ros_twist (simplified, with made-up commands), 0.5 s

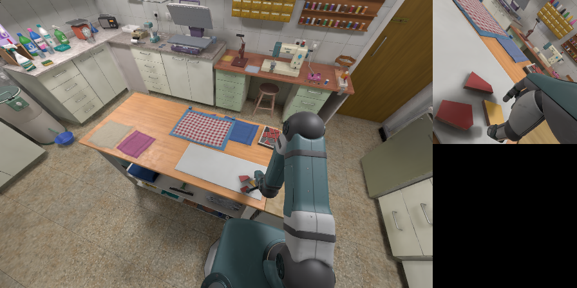R 438 99 41, 4 -1 -100, 97 24 4, 35, tips 15 12 124, 15 81 126, 6 43 74. Base. Head 19 53. Camera 10 197 914, 57 20 -80, 33 -94 0

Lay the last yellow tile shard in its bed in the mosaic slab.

twist: {linear: {x: -0.003, y: 0.003, z: -0.003}, angular: {x: -0.64, y: -0.35, z: 0.89}}
gripper: {position: 0.034}
thumb: {thumb_x: 0.000, thumb_y: 0.000, thumb_z: 0.000}
index: {index_x: 0.000, index_y: 0.000, index_z: 0.000}
middle: {middle_x: 0.000, middle_y: 0.000, middle_z: 0.000}
cmd_vel: {linear: {x: 0.000, y: 0.000}, angular: {z: 0.000}}
head: {pan: 0.00, tilt: 0.00}
